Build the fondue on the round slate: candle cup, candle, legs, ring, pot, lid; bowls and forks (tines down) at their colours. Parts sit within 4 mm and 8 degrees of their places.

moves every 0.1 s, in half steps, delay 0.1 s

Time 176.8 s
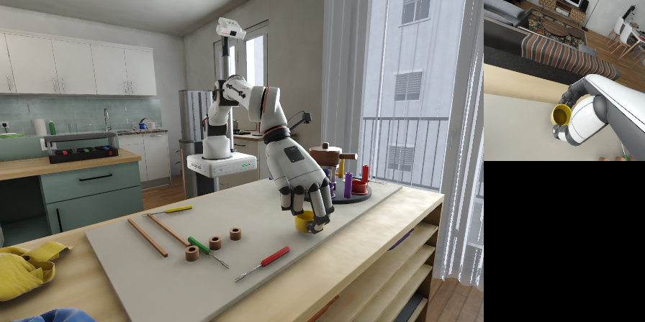C512 R538564389510597521538516409050t521530676i534600678m509601678r485561580l469560572e487485503

R539430550500478500500
R556434569500472500500
R568442582500466500500
R573450590502462500500
R575456592502460500500
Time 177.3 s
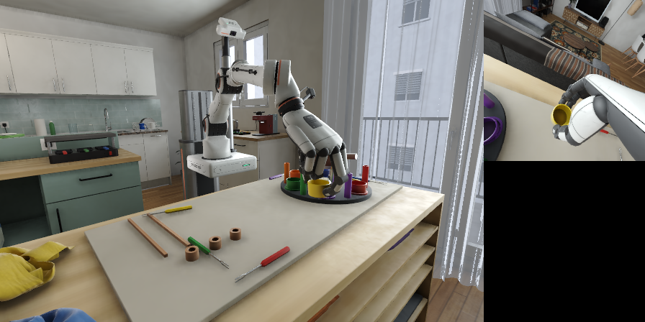C512 R552548405504598522559515421050t521530676i534600678m509601678r485561580l469560572e489473510

R577460594502456500500
R577460596502454500500
R575462594502454500500
R577462596502450500500
R577464594504450500500
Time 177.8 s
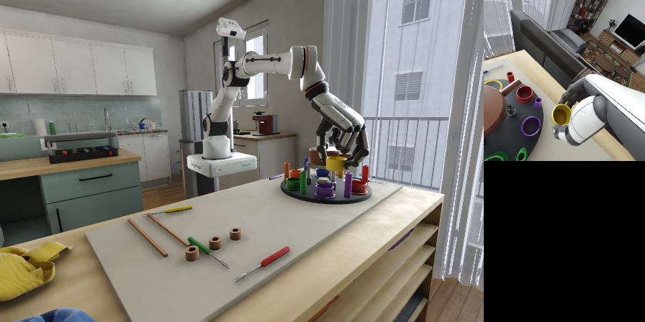C512 R572538430494598521586516451050t521530676i534600678m509601678r485561580l469560572e496465519

R577464594504450500500
R575464594502450500500
R577464596502450500500
R575464596504450500500
R573472596504452500500
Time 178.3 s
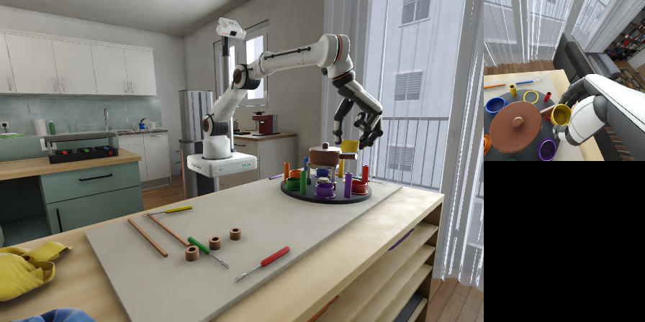C512 R592528455484597516598517495050t521530676i534600678m509601678r485561580l469560572e507468523

R573484598502454498500
R567510598502456500500
R553542587502458500500
R536580570504460500500
R517602549504464500500
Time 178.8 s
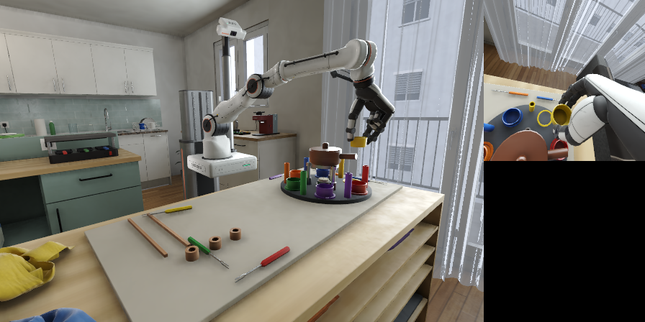C512 R610531478478597508592518536050t521530676i534600678m509601678r485561579l469560572e520478527

R501612528502470500500
R493604516502474498500
R488582505502480498500
R488564501500488500500
R490542499500494500500
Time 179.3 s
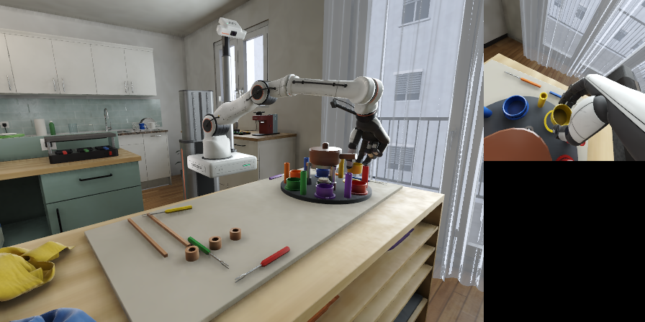C512 R610558483476597503580518558050t521530676i534600678m509601678r485561580l469560572e525485527

R492528500
R494514500500498498500
R496502500
hold
hold
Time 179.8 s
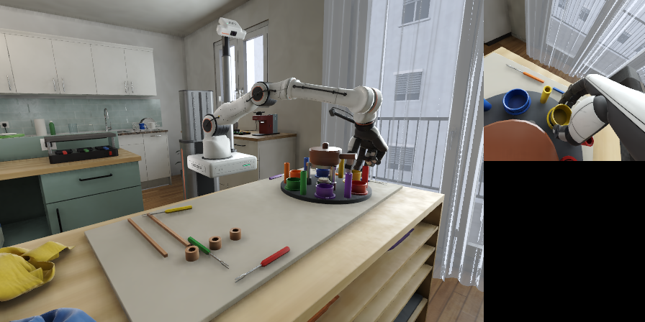C512 R610564483477597503578517560050t521530676i534600678m509601678r485561580l469560572e525486526

hold
hold
R496498500
R494498500
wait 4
R496500500500500498500
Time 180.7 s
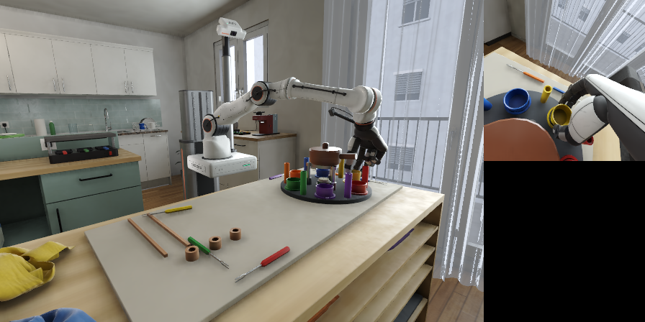C512 R609564483477597503578517560050t521530676i534600678m509601678r485561580l469560572e525486526

R496504500500500496500
R496506500
R496506502
R498506502
R498504502
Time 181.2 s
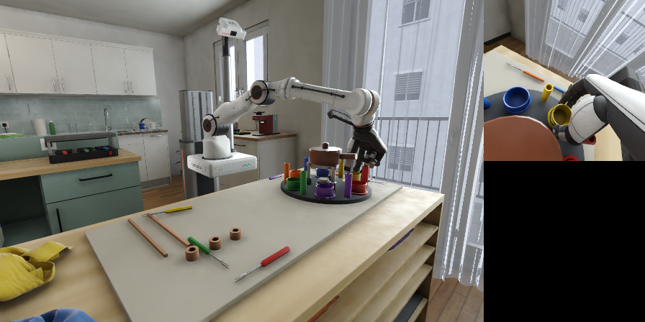C512 R609566483478598503579516560050t521530676i534600678m509601678r485561580l469560572e524485526

R498502500
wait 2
Rt500508499i499495499m500496499
Rt500503500i500498500m500499500
R496498500t500499500i500501500m500501500
R496496500t500499500i500502500m500501500
R496482500t500498500i500502500m500502500
R498466502t500498500i500502500m500503500
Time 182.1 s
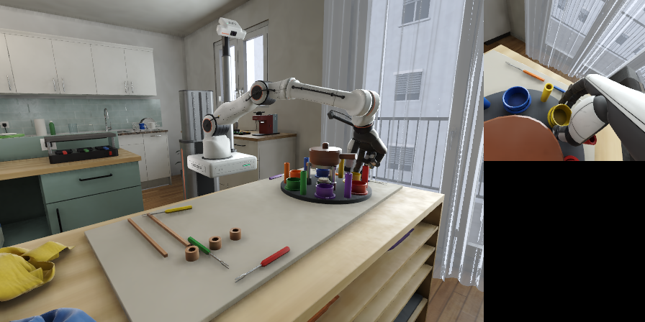C512 R609566483478598503579516560053t521528677i534602678m509602678r485561580l469560572e525485526

R498460502t500495500i500507500m500506500r500499502l500499502
R498466502t500494500i500508500m500508500r500500505l500500504
R496480500r500498505l500498505
Rr500497509l502497508
Ri499501500r500498507l502496505
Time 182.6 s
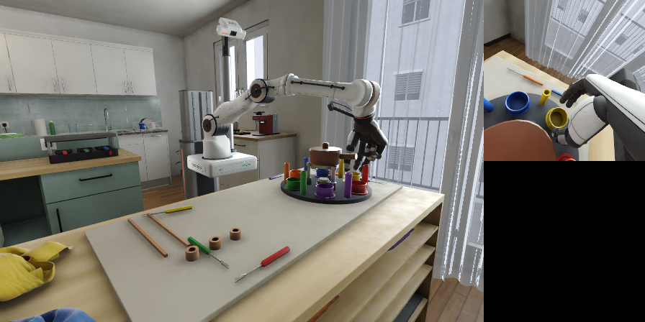C512 R609558483478598502579516560068t521522677i534610678m509611678r485559585l468558577e524483527

R498498502r500501505l501499503
Rr500500503l500500502
Rl500500503
R496488504t500506500i500494500m500494500r500499503l501499503
R495468510500500498500t500512500i500489500m500489500
